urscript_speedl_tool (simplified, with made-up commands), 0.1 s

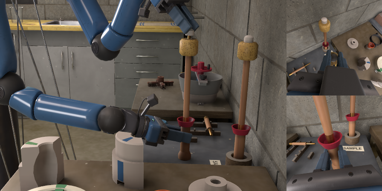R 125 411 1017, 94 28 19, 20 0 -98, 25. L 125 99 1017, 53 69 -49, -68 0 -73, 21. Base. Camera 1244, 0 28 96, 100 -1 0

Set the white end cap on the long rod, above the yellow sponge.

right: speedl(in_tool([0.000, 0.000, 0.000, 0.00, 0.00, 0.00]), a=5)
right: rq_move(255)
left: speedl(in_tool([-0.012, 0.000, 0.012, 0.00, 0.00, 0.00]), a=5)
left: rq_move(255)
set_base([0.000, 0.000, 0.00])
